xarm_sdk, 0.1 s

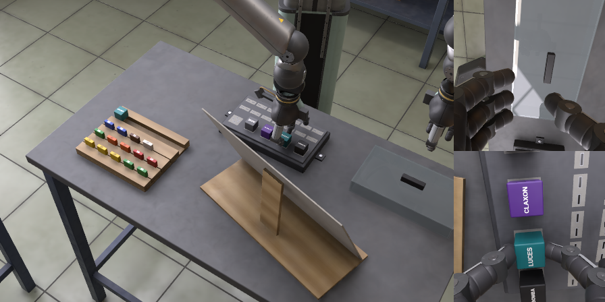R 492 -71 921, -4 1 -100, -89 46 4, 21, tips 0 -20 144, 23 78 145, 0 19 146, -23 78 145. L 586 279 1056, -6 3 -100, 89 -45 -7, 29, tips 0 24 145, 23 -23 147, 0 -23 147, -23 -23 147. Base. Camera 1553 -99 2075, -65 -8 -76, -11 99 -1
right.set_servo_cartesian([491.9, -70.6, 921.3, 177.5, -0.7, -117.2])
right.set_gripper_position(141)
right.move_thumb(0.0, -19.5, 143.8)
right.move_index(23.0, 77.8, 145.0)
right.move_middle(0.0, 19.0, 145.7)
right.move_ring(-23.0, 77.8, 145.0)
left.set_servo_cartesian([586.4, 278.6, 1055.6, -176.0, -0.1, 63.2])
left.set_gripper_position(199)
left.move_thumb(0.0, 24.2, 144.8)
left.move_index(23.0, -23.0, 146.9)
left.move_middle(0.0, -22.9, 146.9)
left.move_ring(-23.0, -22.9, 146.9)
base.move(0.0, 0.0, 0.0)

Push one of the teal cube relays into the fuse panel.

right.set_servo_cartesian([490.9, -71.4, 908.7, 177.4, -0.8, -117.2])
right.set_gripper_position(39)
right.move_thumb(0.0, 6.7, 131.3)
right.move_index(23.0, 77.8, 144.9)
right.move_middle(0.0, -20.7, 122.9)
right.move_ring(-23.0, 77.9, 144.9)
left.set_servo_cartesian([587.1, 278.5, 1055.4, -175.9, -0.1, 63.2])
left.set_gripper_position(201)
left.move_thumb(0.0, 24.6, 144.9)
left.move_index(23.0, -23.3, 147.0)
left.move_middle(0.0, -23.3, 147.0)
left.move_ring(-23.0, -23.3, 147.0)
base.move(0.0, 0.1, 0.0)
